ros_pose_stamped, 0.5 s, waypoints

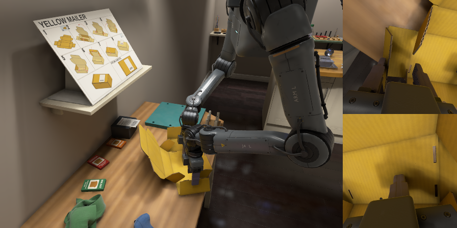R 245 0 836, 7 22 -97, 30 -93 -19, 0. L 199 168 886, 0 1 -100, 30 -95 -1, 56. Base. Camera 195 824 1569, 12 -85 -51, -99 -14 0
right_pose: {position: {x: 0.2454, y: 0.0002, z: 0.8363}, orientation: {x: -0.982, y: -0.150, z: -0.050, w: 0.102}}
right_gripper: {position: 0.0000}
left_pose: {position: {x: 0.1993, y: 0.1679, z: 0.8859}, orientation: {x: -0.988, y: -0.153, z: -0.001, w: 0.003}}
left_gripper: {position: 0.0563}
base: {forward: 0.0000, left: 0.0000, turn_left: 0.000}

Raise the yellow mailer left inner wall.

right_pose: {position: {x: 0.2449, y: 0.0011, z: 0.8274}, orientation: {x: -0.982, y: -0.149, z: -0.054, w: 0.103}}
left_pose: {position: {x: 0.1966, y: 0.1792, z: 0.9019}, orientation: {x: -0.988, y: -0.153, z: -0.004, w: -0.037}}
left_gripper: {position: 0.0763}
base: {forward: 0.0001, left: 0.0001, turn_left: 0.000}
